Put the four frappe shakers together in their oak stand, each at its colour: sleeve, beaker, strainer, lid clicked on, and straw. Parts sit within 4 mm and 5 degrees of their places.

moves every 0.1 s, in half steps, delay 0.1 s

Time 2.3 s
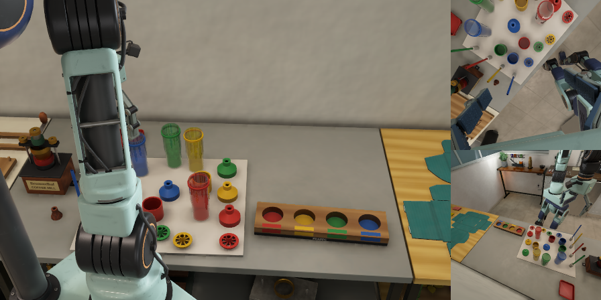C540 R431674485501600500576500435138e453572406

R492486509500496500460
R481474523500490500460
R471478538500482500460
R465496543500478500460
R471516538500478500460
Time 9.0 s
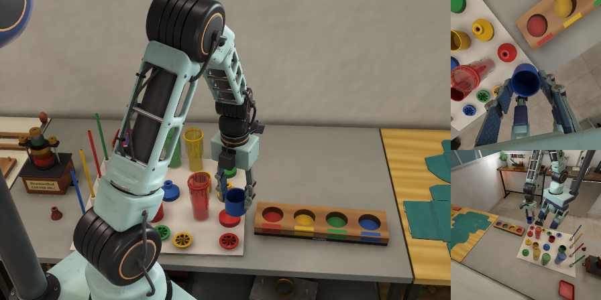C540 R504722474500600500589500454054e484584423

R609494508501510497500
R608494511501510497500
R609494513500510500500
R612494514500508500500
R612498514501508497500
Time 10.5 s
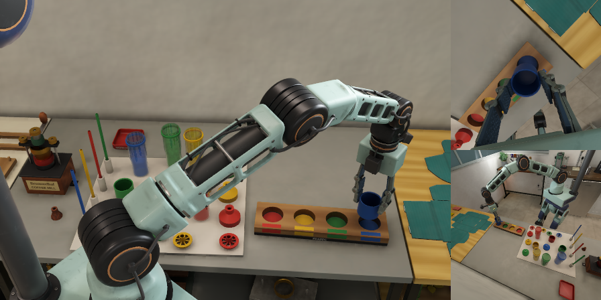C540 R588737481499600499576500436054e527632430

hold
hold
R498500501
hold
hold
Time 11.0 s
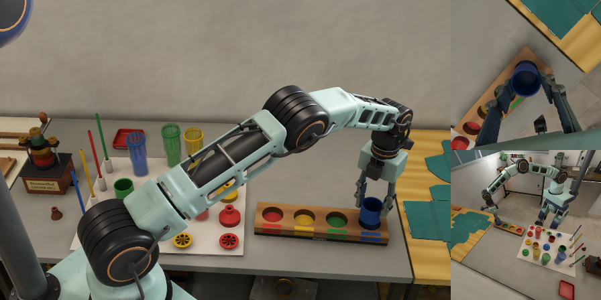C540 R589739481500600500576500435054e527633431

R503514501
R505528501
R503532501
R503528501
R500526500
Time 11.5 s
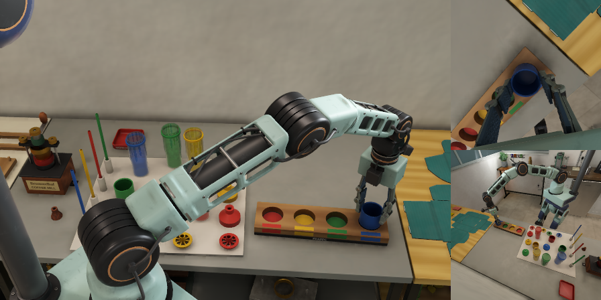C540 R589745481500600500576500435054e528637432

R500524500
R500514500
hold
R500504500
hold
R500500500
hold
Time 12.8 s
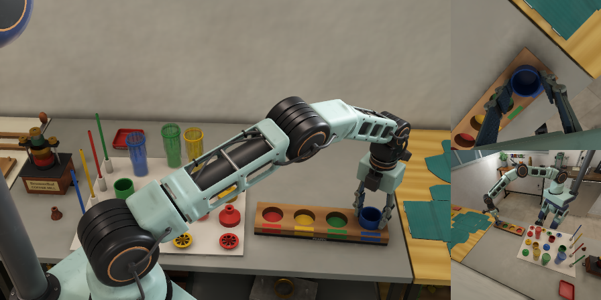C540 R589748481500600500576500435066e528640432

hold
R500484500
R500464500
R491442501500498500500
R479426503500496500500
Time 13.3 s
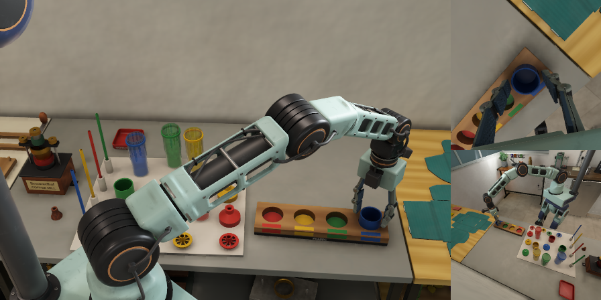C540 R589743481500600500576500435067e527634431

R454422508500494500500
R431430512500494500500
R413444518500492500500
R404456521498490501500
R399470522499490503500
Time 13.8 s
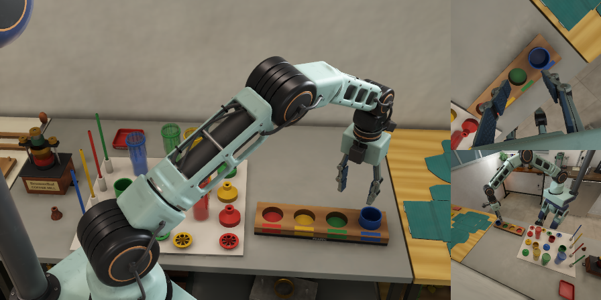C540 R572725485501600501580499440067e516612430

R397478523499490503500
R396484521499488503500
R396488524498486501500
R395490522498486501500
R396490521501488502500
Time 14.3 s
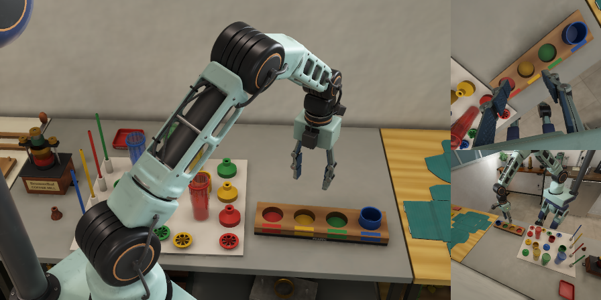C540 R544720491501600500587499450067e503599431

R397492523501488502500
R395492522498486501500
R393492523498486501500
R395492522500486500500e465484507
R396492521501484502500e466486506
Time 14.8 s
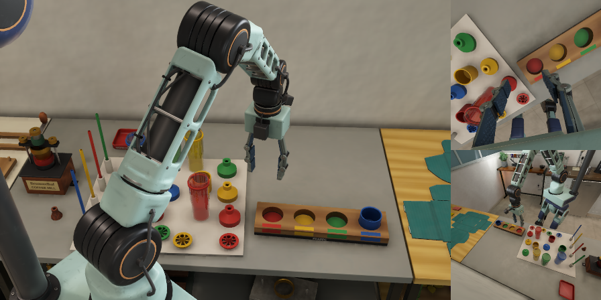C540 R515718497501600500592499461067e490593433

R396492521499484503500e462488510
R395492522498486501500e461490513
R393494523500486500500e460492514
R392496521501486502500
R396496521501486502500
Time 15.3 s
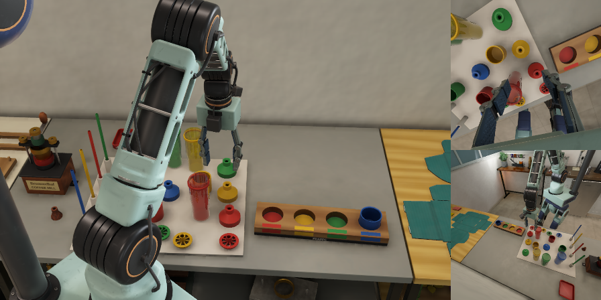C540 R486716504501600500597499475067e479590437

R396500521498486501500
R394504520498486501500
R394510520500486500500
R397514518501488502500
R395522519501488502500
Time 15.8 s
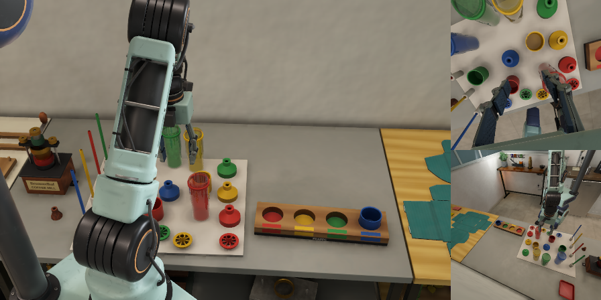C540 R458717509501600500599499488067e468592444

R397528518500490500500
R402536518500490500500
R403544517501490502500
R414556515501490502500
R424566512501492502500
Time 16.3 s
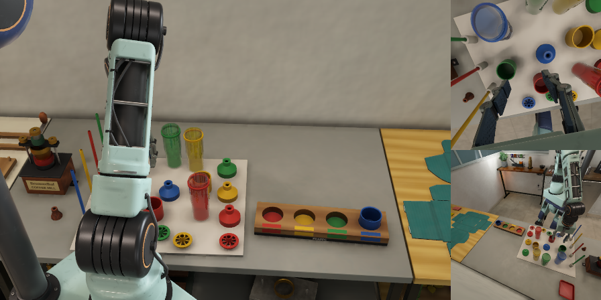C540 R431727514500600500600500497067e455602455

R449564509501494502500
R474554503
R494532501503498501500
hold
R500500500
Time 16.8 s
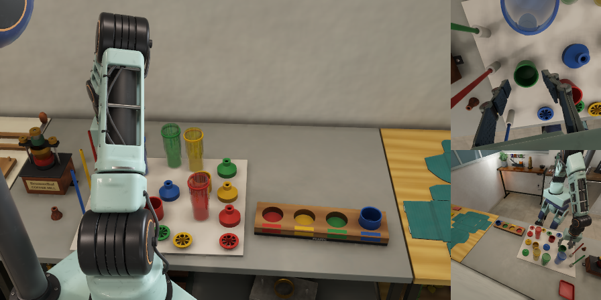C540 R421740516500600500600500502067e450609461

R500498500500500500500
hold
R500502500
R501520502
R503542501
R503548501
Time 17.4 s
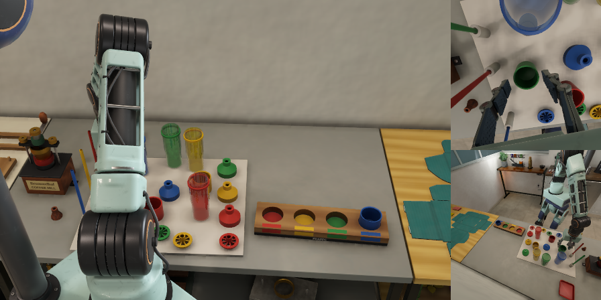C540 R421743516500600500600500502067e450610461

R501538502
R500524500
hold
hold
hold
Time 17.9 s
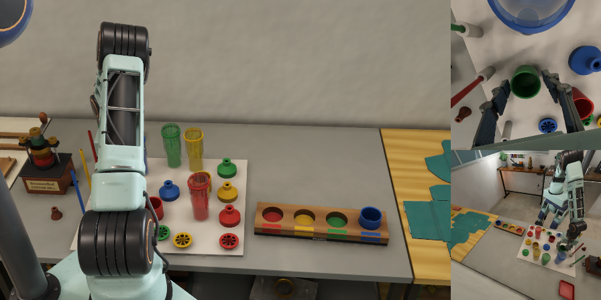C540 R421750516500600500600500502067e449615464

R500500500500500500483
hold
hold
hold
R500498500
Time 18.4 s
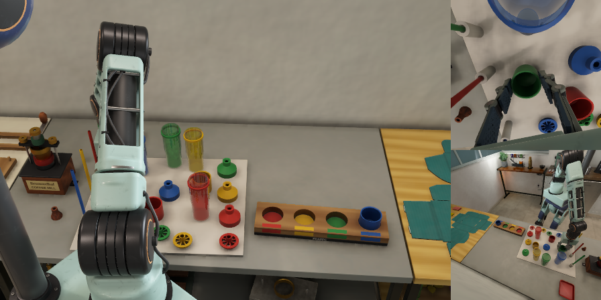C540 R421750516500600500600500502054e449615464

R503482501500502500500
R507460500
R531442501500506500500e531464477
R559432503500510500500
R585438504498512501500
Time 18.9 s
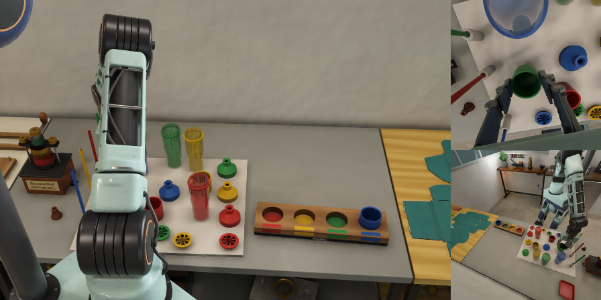C540 R428739516500600501600500497054e455608460

R597450504498514501500
R606466503500516500500
R609474504500516500500
R610480503499518498500
R609484501499518498500
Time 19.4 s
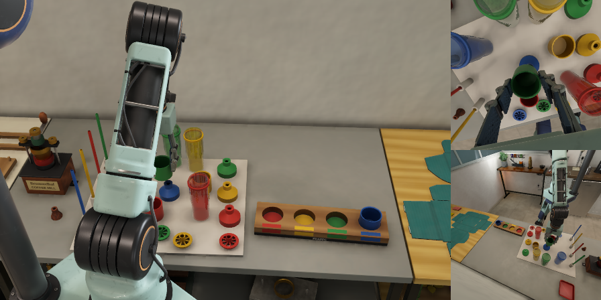C540 R457729517500600500598500482054e469601453

R609490497499518498500
R610494494500520500500
R610496489500520500500
R612498481500520500500
R609496473501522497500
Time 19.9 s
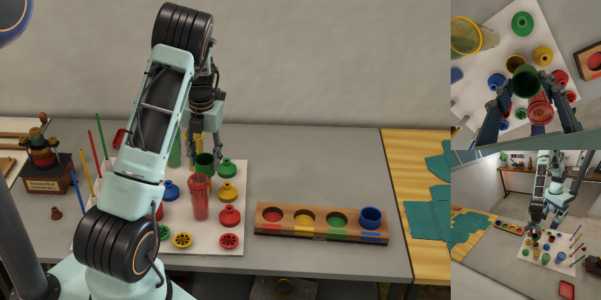C540 R484727515500600500594500466054e480601449

R606494468501522497500
R605492466499522498500
R604490465500522500500
R604490465500520500500
R605488462500520500500
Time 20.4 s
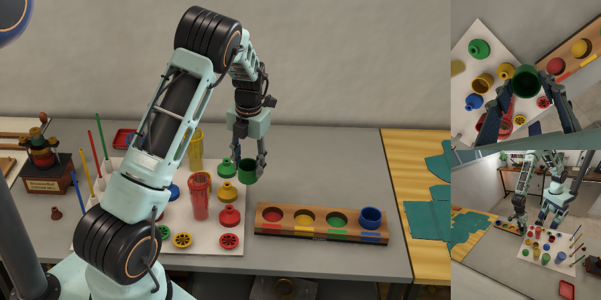C540 R516725505500600500584500446054e493600440

R603492463500520500500e547508473
R605494462499520498500
R604498460499518498500
R605502462500516500500
R603510463500516500500
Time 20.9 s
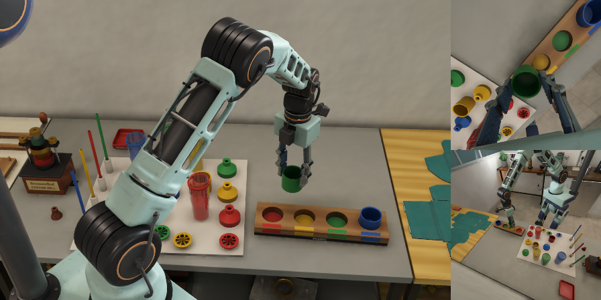C540 R544724494500600500573500432054e505604434

R601522462501516497500
R591542466501514497500
R582560471501512497500
R558564480499510498500
R531554489
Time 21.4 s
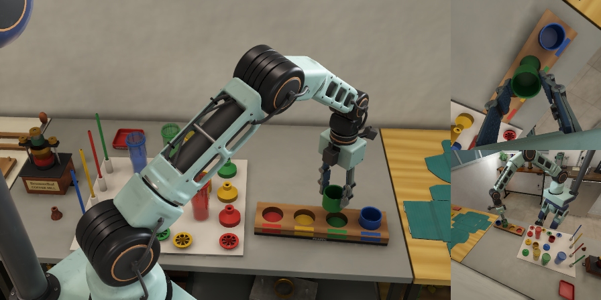C540 R567736485500600500564500423054e517617433

R511532496501502497500
hold
hold
hold
R497514502
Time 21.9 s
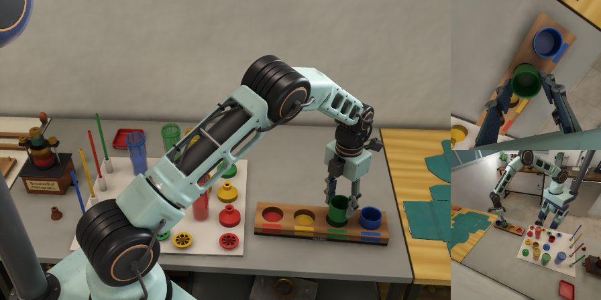C540 R569740484501600500563499423054e518619433

R497526502501500502500
R497532502
R498530501
R500528500
R500524500
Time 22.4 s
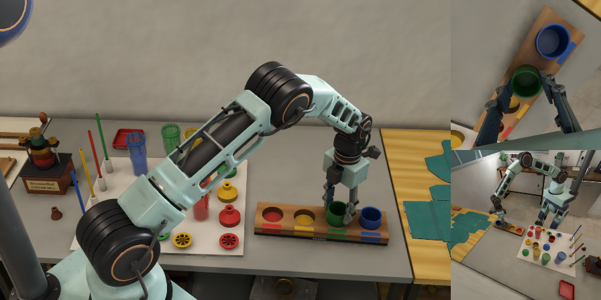C540 R568748485500600500563500423054e520624435

R500514500
hold
hold
R500502500500500500513
hold
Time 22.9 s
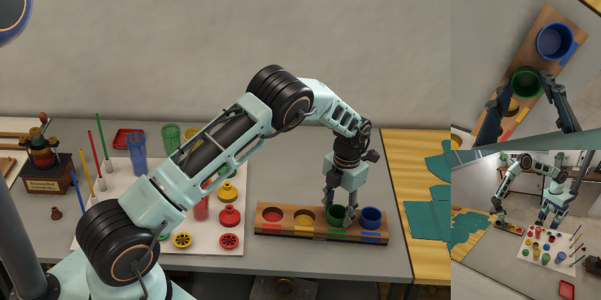C540 R568749485500600500563500423055e520625435

R500502500
hold
R500488500
R500468500
R493444504500502500500
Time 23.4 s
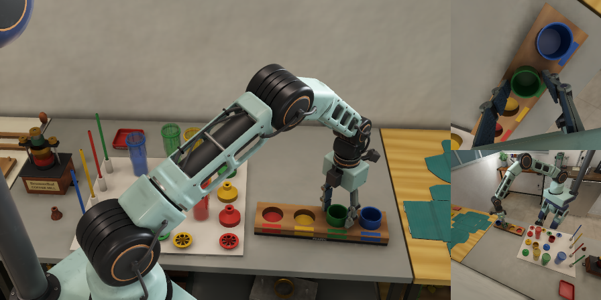C540 R568746485500600500563500423067e520623435

R482430508
R462426518500504500500
R437432527498506501500
R417446537498508501500
R406466541500508500500
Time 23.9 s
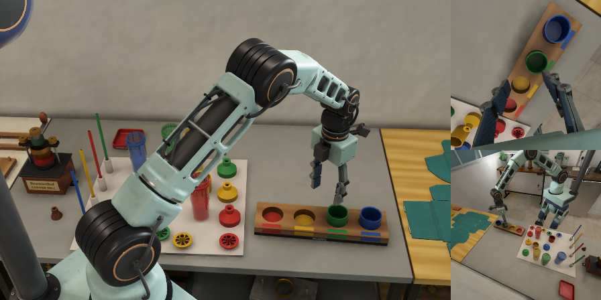C540 R555728491500600500560500420067e509609435

R400482542500508500500e453468518
R398490543498510501500
R399496545498510501500
R400498547501510502500
R398496548501510502500
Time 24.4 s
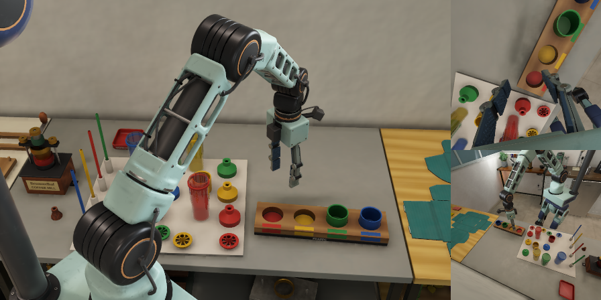C540 R528726503501600500552500415067e495602441

R400492547500512500500
R397494546498512501500
R396500544498510501500
R400510539501508502500
R397524534501508502500
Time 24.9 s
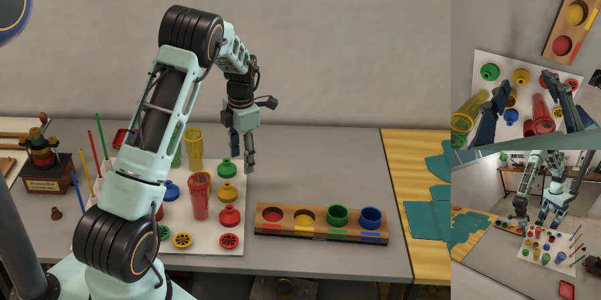C540 R503725514501600500544499410067e484601448

R403538529500508500500
R405552528500508500500
R423554519500506500500
R451550512
R477536504503502501500
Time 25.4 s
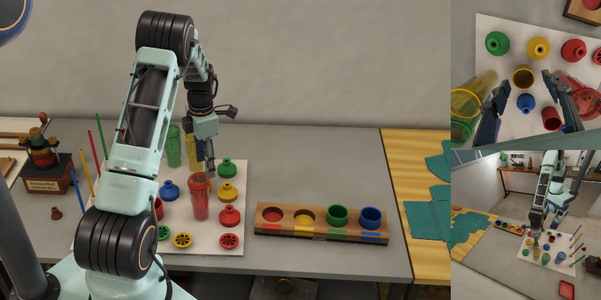C540 R478738522501600499538499408067e470608458

R492516502
hold
hold
hold
R501524502
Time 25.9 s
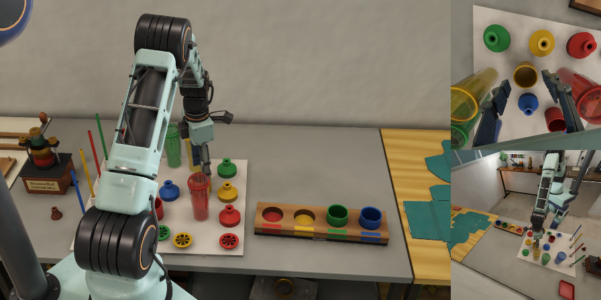C540 R477740522500600500538500407067e470609459

R501548502
R500550500e510532517
R500536500500500500500
R500520500
hold
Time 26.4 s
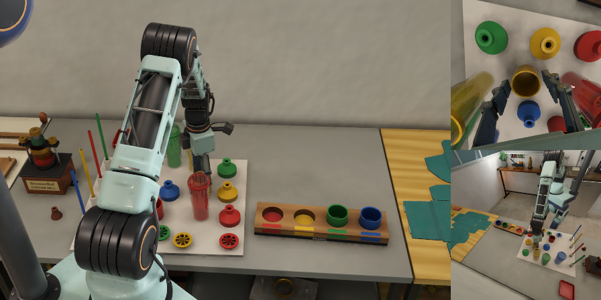C540 R477750522500600500538500407067e471616463

R500500500
hold
R500500500500500500483
R500500500
hold
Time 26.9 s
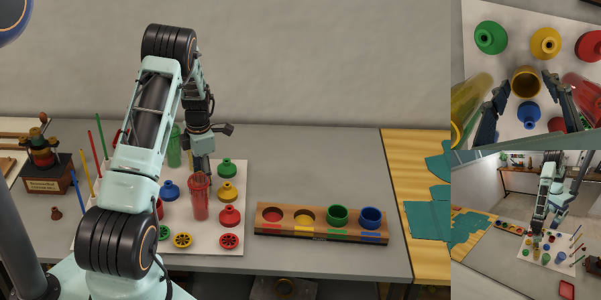C540 R477750522500600500538500407059e471616463

hold
hold
hold
R500496500
R502478499
R507454496500498500500
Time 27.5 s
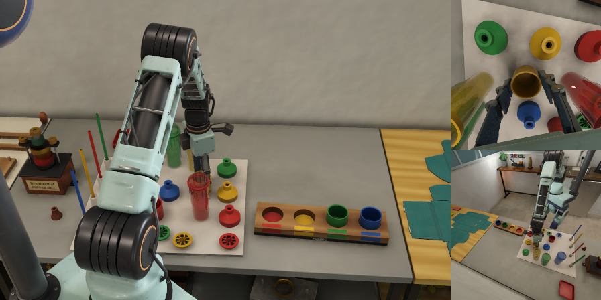C540 R477748522500600500538500407054e471615462

R525430488500494500500
R546416480500492500500
R570426469498492501500
R586444461498490501500
R594464455498488501500
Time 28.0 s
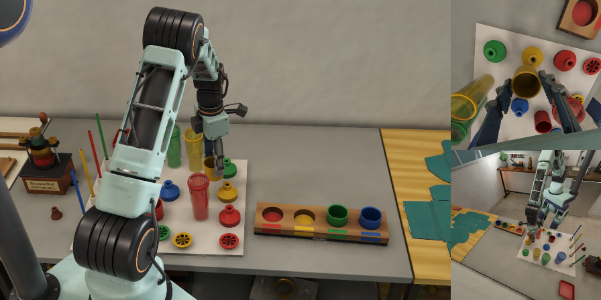C540 R489731517500600500543500410054e475604453

R597478453500488500500
R600486449500488500500
R603490450500488500500
R603494450499488498500
R600498453499488498500
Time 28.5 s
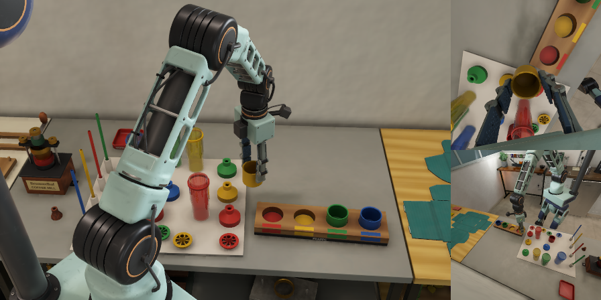C540 R519726502500600500554500416054e491599440

R598506454500490500500
R600518453500490500500
R592540456499490498500
R579558461499492498500
R550560475499494498500
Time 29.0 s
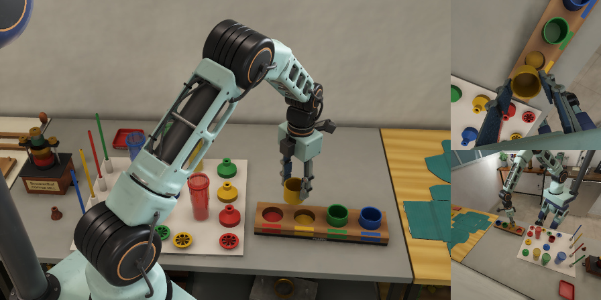C540 R544734489499600500562500422054e506606436

R527548487
R510528494
R502508499502500499500
R498500501
hold
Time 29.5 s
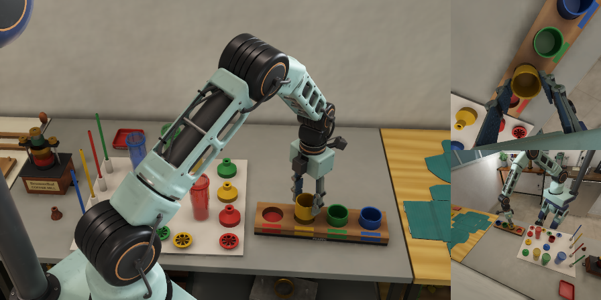C540 R548740487500600500563500422054e509610437

hold
hold
R500512500
R501526502
R501532502
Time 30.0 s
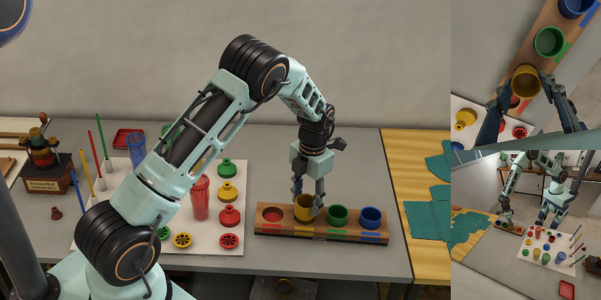C540 R547743488500600500563500422054e510612437

R501530502e512520505
R500528500
R500522500
R500514500
hold
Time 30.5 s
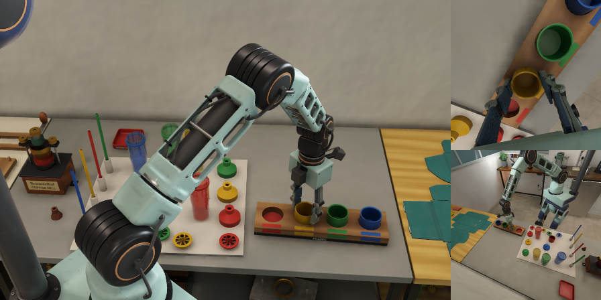C540 R548749488500600500563500422054e512616439

hold
R500500500
hold
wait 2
R500500500500500500513
hold
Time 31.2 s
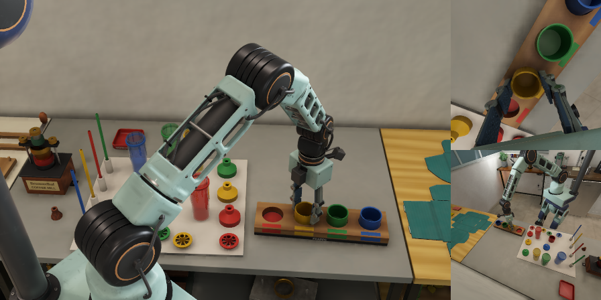C540 R548749488500600500563500422054e512616439

hold
hold
hold
hold
R500492500
R500474500
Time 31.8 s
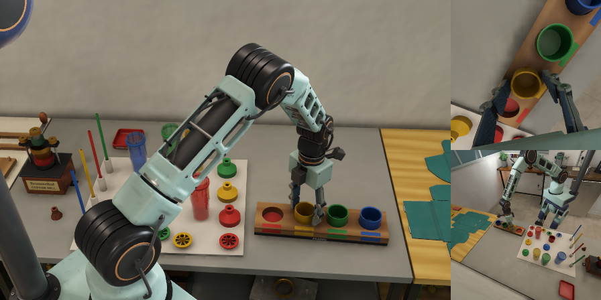C540 R548749488500600500563500422067e512616439

R494450501500498500500
R479424500500496500500
R460414498500494500500
R434420499500492500500
R412434500498490501500
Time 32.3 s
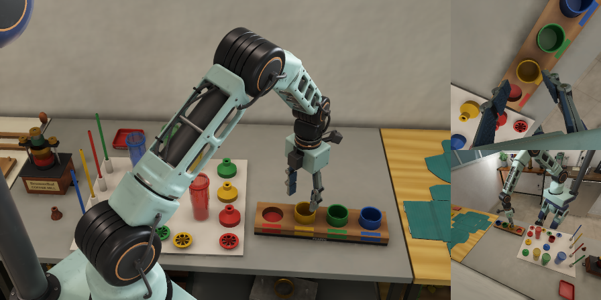C540 R541732488501600501566500425067e503601433

R401450500498488501500
R395462499498488501500
R391468496498486501500
R389474495498486501500
R389480495499486503500
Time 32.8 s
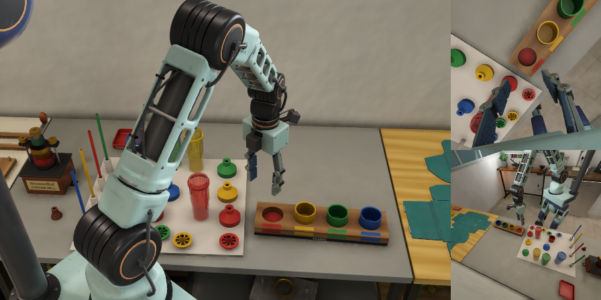C540 R513720488501600500574499433067e487588429

R390484494499484503500
R389486493498484501500
R389492493500486500500
R386498495501486502500
R386506499499486503500
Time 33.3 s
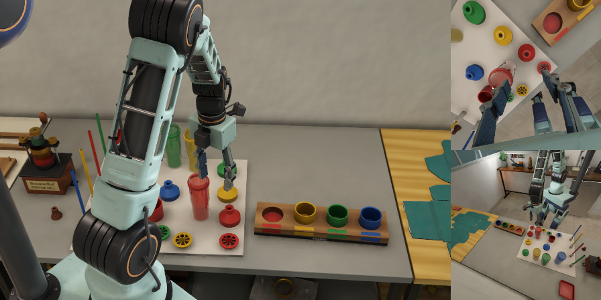C540 R483716486501600501583499444067e473582427

R389514509498486501500
R392528517498486501500
R400540528499486503500
R413556534501488502500e480540565
R427572538501490502500
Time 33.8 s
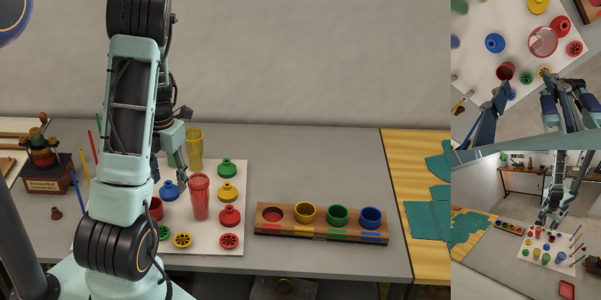C540 R454723491500600500589499455067e464587438

R444578530500492500500
R470568520500494500500
R491548508
R501524502
R500506500
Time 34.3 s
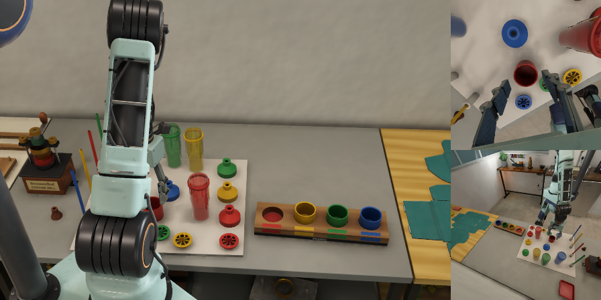C540 R444740497501600499592499460067e460598451

hold
hold
R503524501
R503546501
R501548502
